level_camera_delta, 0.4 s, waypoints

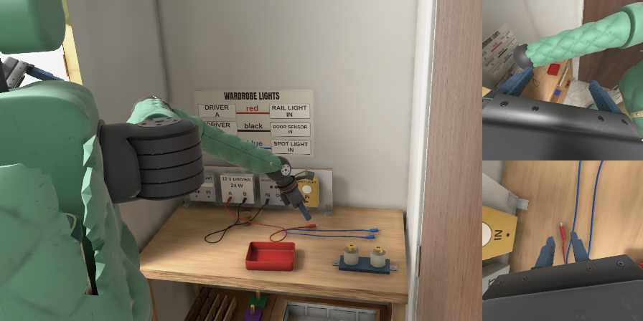R 169 836 1579, 44 90 7, 16 0 -99, 32. L -460 250 1139, 85 50 16, 0 32 -95, 110. Base. Camera 893, -3 36 93, 100 7 0

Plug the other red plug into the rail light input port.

R499502500500501500500 L501500500500500500500 B500501500
